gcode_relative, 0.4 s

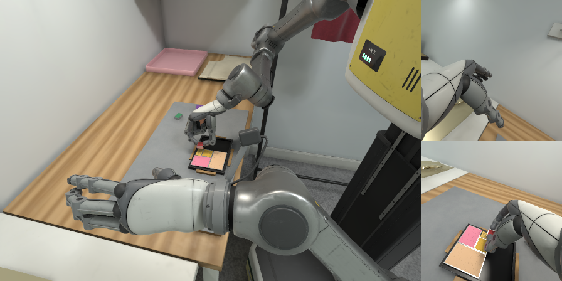R 465 -188 54, 13 33 -93, 94 -35 0, 5, tips 17 36 123, 18 66 124, 7 48 68, -11 46 60. L 603 120 278, 58 -72 -39, -81 -48 -34, 104, tips 9 10 133, 25 -112 135, 7 -113 135, -11 -113 131. Base. Camera 495 369 555, -8 -75 -66, -99 12 -1

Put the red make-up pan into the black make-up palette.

T1 G91 G1 X-6.5 Y-24.0 Z-5.3 A0.0 B-0.4 C-1.8 S0.2
